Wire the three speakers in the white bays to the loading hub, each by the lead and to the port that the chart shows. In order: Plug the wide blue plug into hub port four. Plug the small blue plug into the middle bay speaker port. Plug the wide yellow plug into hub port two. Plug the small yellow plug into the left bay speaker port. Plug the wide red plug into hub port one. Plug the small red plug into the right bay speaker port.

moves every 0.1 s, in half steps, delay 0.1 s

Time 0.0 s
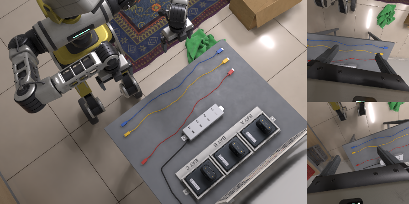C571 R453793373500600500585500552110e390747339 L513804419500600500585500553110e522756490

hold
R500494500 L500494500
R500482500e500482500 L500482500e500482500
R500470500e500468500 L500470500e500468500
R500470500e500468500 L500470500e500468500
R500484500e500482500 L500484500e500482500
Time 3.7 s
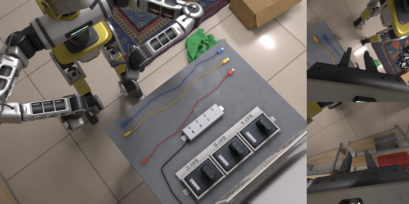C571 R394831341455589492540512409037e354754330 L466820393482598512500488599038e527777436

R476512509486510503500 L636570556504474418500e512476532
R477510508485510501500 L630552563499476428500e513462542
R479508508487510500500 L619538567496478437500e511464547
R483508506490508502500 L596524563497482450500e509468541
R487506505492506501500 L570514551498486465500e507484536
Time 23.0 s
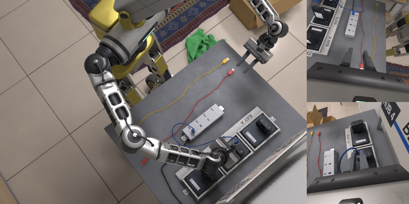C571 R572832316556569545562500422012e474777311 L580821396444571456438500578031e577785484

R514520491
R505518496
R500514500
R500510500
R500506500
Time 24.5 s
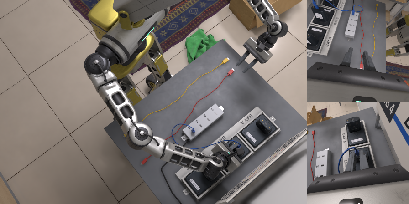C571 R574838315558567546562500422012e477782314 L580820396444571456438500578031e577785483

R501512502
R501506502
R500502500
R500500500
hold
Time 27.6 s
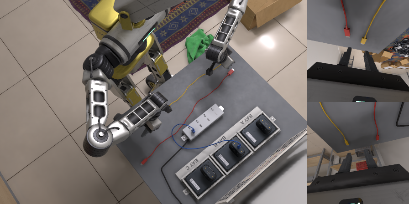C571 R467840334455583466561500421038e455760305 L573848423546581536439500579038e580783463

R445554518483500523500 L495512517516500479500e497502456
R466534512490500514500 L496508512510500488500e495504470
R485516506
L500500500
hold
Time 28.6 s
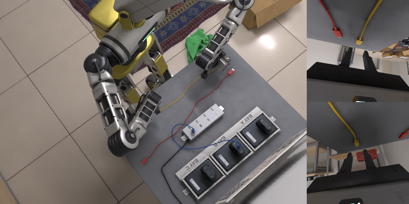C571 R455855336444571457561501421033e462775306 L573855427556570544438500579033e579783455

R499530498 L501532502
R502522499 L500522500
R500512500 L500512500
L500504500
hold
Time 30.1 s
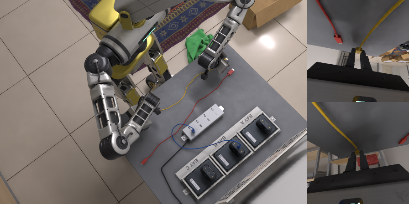C571 R460854336454582465561501421012e450773303 L569854421545582536440499580016e580780458

R568462454532500459500 L450446410474506544500
R559462457532500459500 L448444406472506546500
R547458470532500459500 L448448404472506546500
R535456481532498459500 L447452402472506546500
R522456490533498456500 L444460399472506545500
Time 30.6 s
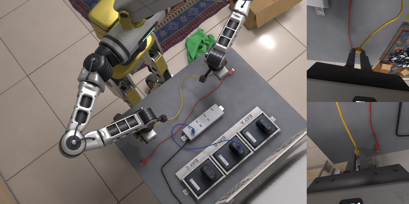C571 R474843326489599493561501421012e415769306 L556839396508599512446495584016e580775456

R510456498533500456500 L443468397472506545500
R495456508533500458500 L442478396472508545500
R482456515532498459500e389540581 L441486392470506547500
R462460525532498459500e391554604 L440488390470506547500
R451464529534500460500e402558617 L441488392472506545500
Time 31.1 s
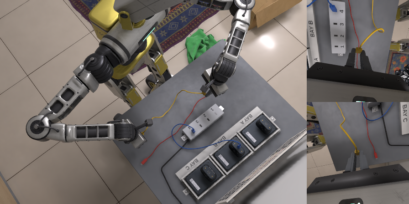C571 R471831329528593522562500422012e384778326 L540833368466593487453496588016e577783445

R465470515534500460500e433546597 L442486396473506542500
R485474495530498461500e465534562 L446488400475504541500
R500480483522498468500 L458492420478504534500
R505486483518500479500 L468496443484502525500
R503492490508500488500 L483498470492500514500
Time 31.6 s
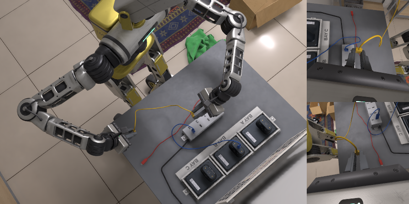C571 R467825328554572543562500422012e375786341 L527830345437572471458500591016e570794432

hold
R500500500500500500500
hold
L500500500500500500500
L500500500
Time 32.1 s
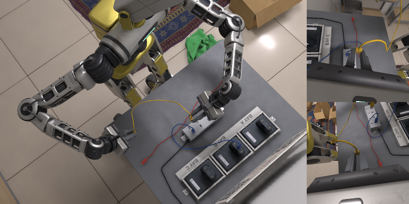C571 R467824328555571544562500422012e375787341 L527830344436571471458500591016e569794432

hold
B500500506
B499500520
R502500499 L501500502 B498500538
L503500503 B496500553
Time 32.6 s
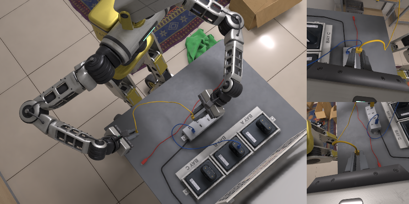C571 R473824328553571547567500425012e380787336 L531830348438571467453500588016e568794438

R503500501 B496500560
B496500557
B497500546
B498500530
R497500499 L497500499
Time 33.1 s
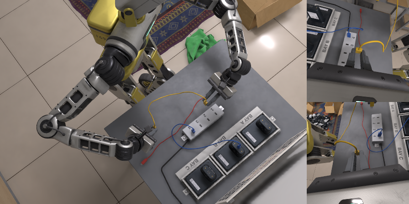C571 R489824333543571556579500439012e397786323 L543830363445571456437500578016e563794458

hold
R497500499
L499500498
hold
hold
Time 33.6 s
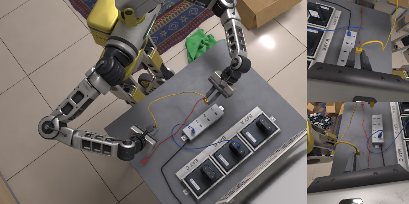C571 R489824333543571556579500439012e396787324 L543830363445571456438500578016e563794458

hold
hold
hold
hold
L506506483
L513512465
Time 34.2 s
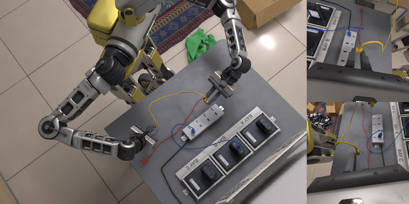C571 R489824333543571556579500439012e396787324 L543830362445571456437500578016e563794457

L517522453498500501500
L520530450
L514544463498500501500
L509554478
L505556492
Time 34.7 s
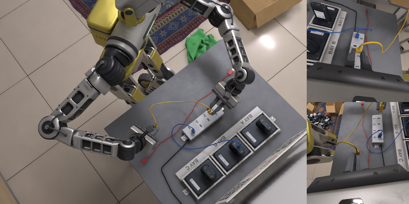C571 R489824333543571556579500439012e396787324 L547838352444570456438500578016e557797444

L501548497
L500536500
L500524500
L500516500
L500510500
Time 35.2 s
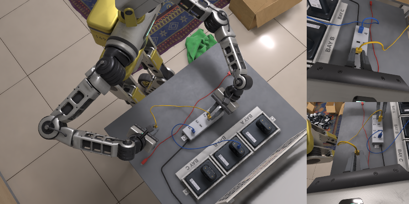C571 R489824333543571556579500439012e396787324 L548848351444570456438500578016e555801443

L500508500
L500508500
L500510500
L500512500
L501514502
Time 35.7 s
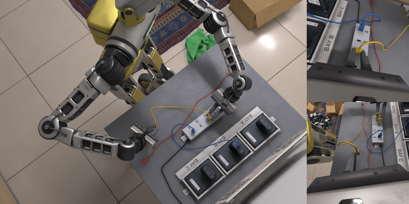C571 R489824333543571556579500439012e396787324 L548851351444570455438500578016e554802442

L501516502
L501518502
L501522502
hold
hold
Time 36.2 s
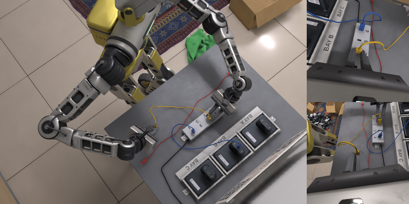C571 R489824333543571556579500439012e396787324 L548852351443569455438501578016e553803442

L501506502
L501500502
L501496502
L501492502
L501490502
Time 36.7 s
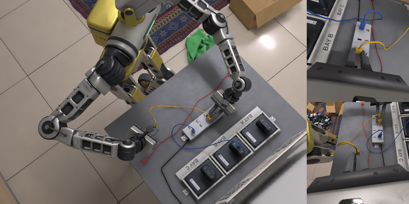C571 R489824333543571556579500439012e396787324 L548853350444570455438500578016e553802442

hold
hold
L500500500500500500500
hold
hold
hold
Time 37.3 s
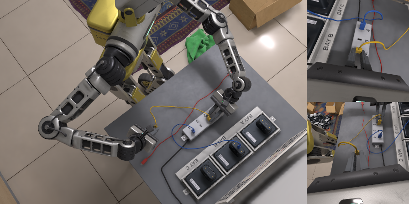C571 R489824333543571556579500439012e397786324 L548853350445570456438500578016e553802442

L501500502500500500515
hold
hold
hold
R511498500 L503488503
R538496505500502500500 L516464513499500503500
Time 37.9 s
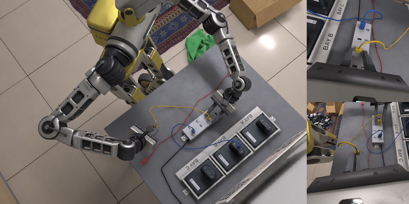C571 R489824333543571556579500439012e397786323 L548853351445570456438500578031e554802442

R569492509500506500500 L532444529
R598488511500508500500 L549440552
R616486513502508499500 L562444571
R623486514501508497500 L569452583502502499500
R625488516499510498500 L569458588
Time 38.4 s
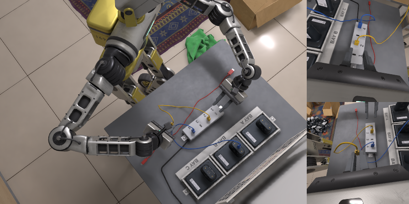C571 R512822336546570554576501435012e418775306 L559839363444570455437500578031e562796456

R627494515499510498500 L569460590
R627498515501510497500 L570460591
R627504515501510497500 L571460589
R626508513501510497500 L569460588
R626512513501510497500 L566462586
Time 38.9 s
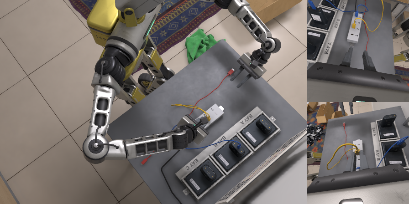C571 R546822340551570551571500429012e453765299 L578828387444570456438500578031e566790471

R626514513499510498500 L560466576
R627514515499510498500e621500528 L547474557501502497500
R624516514501510497500e616508536 L529484538
R622514513501510497500e608516543 L513494519
R610512510499508498500e594522546 L504498505
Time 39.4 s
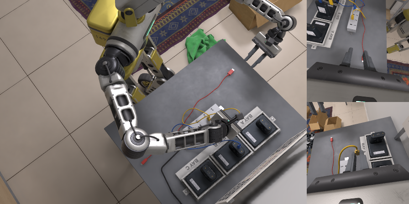C571 R579826344555569547565500424012e484766307 L590821403445571456438500579031e568785476

R586510509499506498500e571518542
R555506505
R526502501500504500500
hold
hold
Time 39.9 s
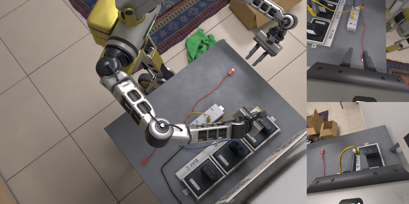C571 R595828346557569545562500421012e495769314 L591821404444571457439500579031e568785476

hold
hold
R514506493
R530510483
R539516479500498500500
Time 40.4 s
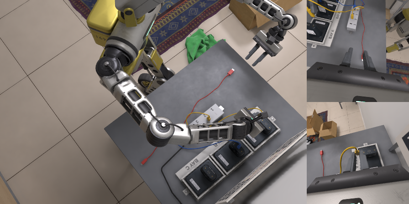C571 R598829344557569545562500421012e497771316 L590821404444571457439500579031e568785476

R540516477
R534520481
R525520487
R512520493
R505518496
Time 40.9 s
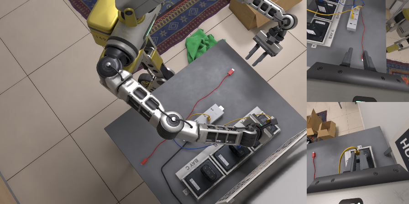C571 R606834340557569545562500422012e505778324 L590821404444571457439500579031e568785476

R501512497
R500508500
R500508500
R500510500
R500510500
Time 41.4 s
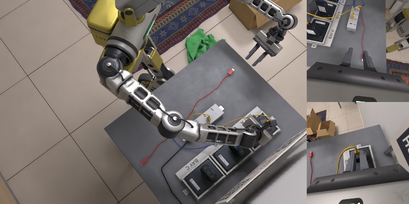C571 R606836340557569545562500422012e505780324 L590821404444571457439500579031e568785476

R500514500
R500516500
R501522502
R501526502
R501530502
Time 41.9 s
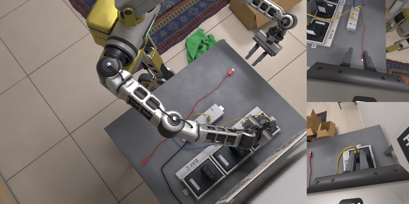C571 R606837340558567546562500422012e505782325 L590820404445571457439500579031e568785476

hold
hold
R500514500
R500506500
R500500500
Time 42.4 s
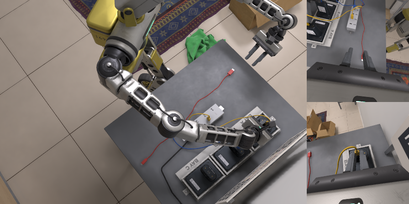C571 R606838340558568545562500422012e505782325 L590821404444571457439500579031e568785476

R500496500
R500494500
hold
hold
hold
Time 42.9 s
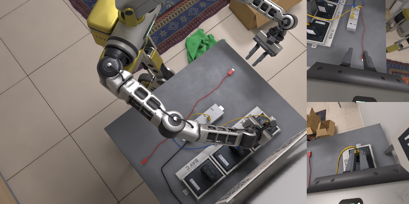C571 R606838340557569545562500422012e505781325 L591821403444571457439500579031e568785476

R500498500500500500519
hold
hold
hold
R497496499500500500507 L500502500500500500507
R486476490 L496508501505498496500
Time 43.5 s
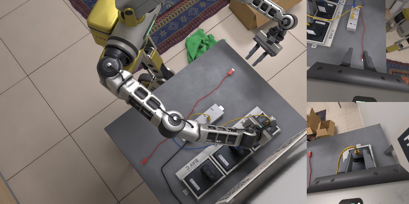C571 R606837340557569545562500422038e505781324 L590821404444571457439500579031e568785476

R472454481498500501500 L494514502512498487500
R448434474493500509500 L491520503518498480500
R425426475484498519500 L491526503521498475500
R404432476476498528500 L489530506524498472500
R390450474473498531500e442402475 L489530506526496471500
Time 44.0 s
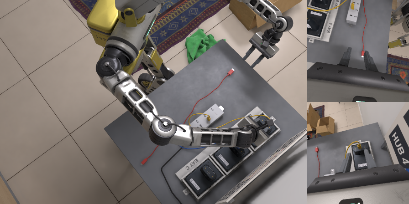C571 R593823335550577539563499422038e493763313 L589826404457584467437499578038e568784480

R379478472472498534500 L489530506528496471500
R372502471471496536500 L489530504528496471500
R370518471473496536500e440478477 L487530505528498471500
R372524471472498534500e439498473 L488530507526498471500
R371526469472498534500e439510473 L489528506526498471500
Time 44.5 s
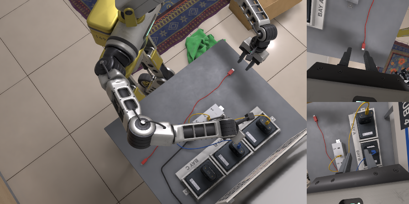C571 R560820327524595518565498424038e476750307 L585834406483598489434497575038e568781479

R369524469472498534500e443510478 L489526506528498471500
R369522469472498534500e444516480 L489526506528496471500
R371522469472498534500e447516483 L489524506527496469500
R371522469472498534500e450526485 L488526507526498471500
R371522469470496534500e448532485 L488524507526498471500
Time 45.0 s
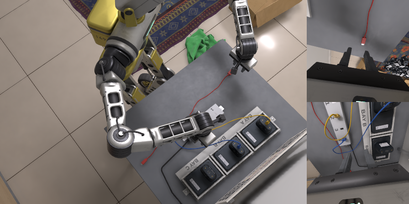C571 R526826319496600492567497426038e460755302 L583841407511598514431497573038e568779470

R371526469470498534500e451534488 L488524507528498471500
R374534470470498534500 L489522506528498471500
R381548472471498536500 L489522506528496471500
R390560474471498536500 L488522507526496471500
R404570476472498534500e503540497 L487520505524498474500e483500442
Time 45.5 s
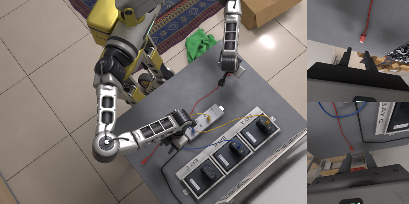C571 R494835312467588466569498428038e451763300 L579847409535586538429498570038e566781457

R415572478474498529500e511548496 L489516504521498477500e484492444
R432560484479498523500e513542500 L492512503516498481500e484488451
R453542489485498516500e516530498 L495508504512498487500
R476522494493500509500e513514500 L497504503506500493500
R493508498e504504500 L498502501501500497500
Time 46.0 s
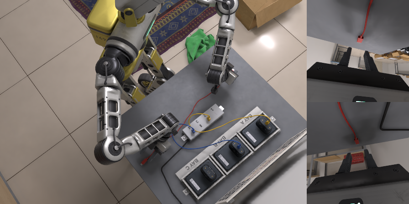C571 R475850307451571450571500429038e454772299 L577850410548571551427500569038e562780446

Re501500502
hold
R500502500500500500495 L500500500499500503495
R500512496 L503506501492498507500
R498522490e498514501 L503514503486496514500
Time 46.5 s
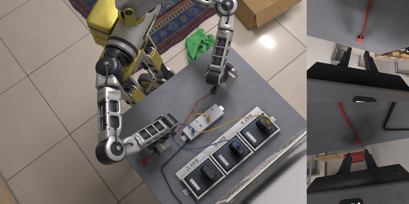C571 R475851307450571450571500429033e454772299 L577851410548572551427500569033e563780447

R498530488e494522500 L504518505479494518500
R498532490500498500500e498522501 L505522507476494522500
R500530494e509512501 L504526505479496518500
R501526497e516510503 L503532503486496514500
R499520498 L503528501
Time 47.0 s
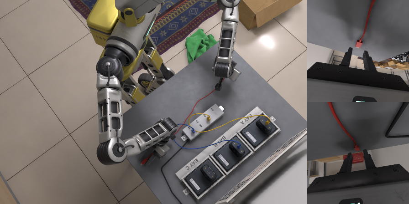C571 R475859305450571450571500430033e456777299 L578857412533586538424500565033e566782458

R500514500 L500522500
L500512500
hold
L500500500
R500502500500500500467 L500500500500500500467
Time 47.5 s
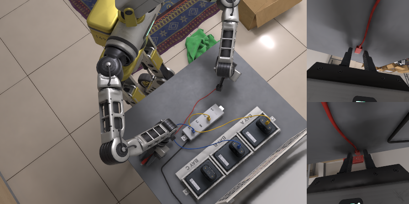C571 R475861304450570449571500430033e456777300 L578861412531587537424500565033e566784457

hold
hold
hold
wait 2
R508480505509500490500 L493478492494502507500
R516458513521500482500 L484458485486502514500
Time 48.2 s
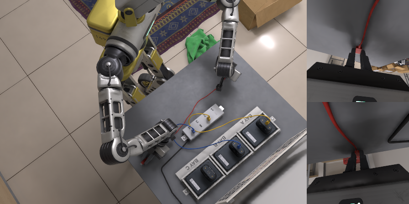C571 R475861305450571450571500430012e454776299 L578860412531588537424499565016e566783458

R516450520531498474500 L478448474480504520500
R513454523535496468500 L475452467474506529500
R513458523539496466500 L476452458471506532500
R513458523539498466500 L473452457469506533500
R513456523539498466500 L473454455469506533500
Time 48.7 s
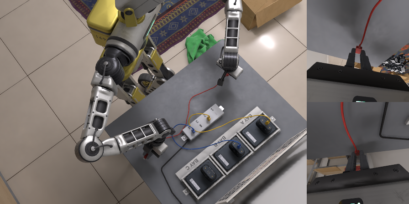C571 R479849310474593475573502432012e426773303 L572847403510598515427497569016e568778466

R513454525540496464500 L473456455469506533500
R513454525540496464500 L470460453469504533500
R513454525540496464500 L469464450468504533500
R514456527541496466500 L467470446468506533500
R514458533541496466500 L467476444469506533500
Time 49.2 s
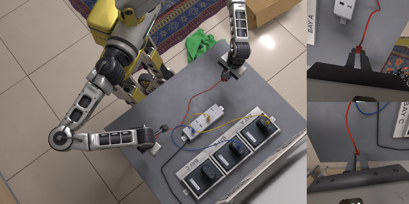C571 R482836317506599510576502435012e406778314 L564836390480597486432496573016e568782470

R516464539541498466500 L463480441469506533500
R518468544539498466500 L463484439469506531500
R517472547539496466500 L463486441469506531500
R517474547537496467500 L467488446472504529500
R515480539531498474500e482522521 L474490458479504523500
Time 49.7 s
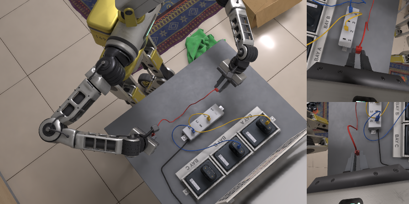C571 R487827328534582545579501438012e398783322 L555831375452580463437499578016e566791465

R510486528521498482500e490518514 L483492470485502516500
R506494515511500490500e496510508 L492496484
Re498506505
L500500500500500500500
R498500501
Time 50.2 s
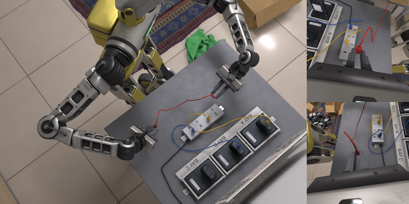C571 R489824333544571555579499438012e396786324 L552830369444571457438500579016e564794463

hold
hold
hold
hold
hold
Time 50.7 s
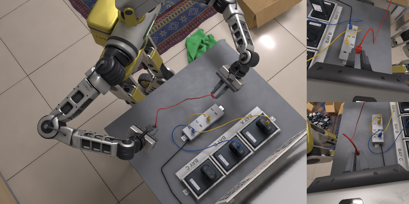C571 R489825333543571555579500438012e396786324 L551830369444571457438499579016e564794463

hold
hold
L504504488494500507500
L512508474488500515500
L517514464484500521500
L519516459480498522500
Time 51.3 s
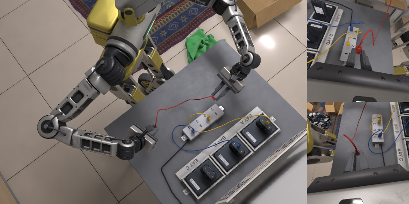C571 R489825333543571555579500438012e396786324 L553831366439564453438499579016e562797458

L516528462482498521500
L514540469485498516500
L508550482491500510500
L504552492
L501548497
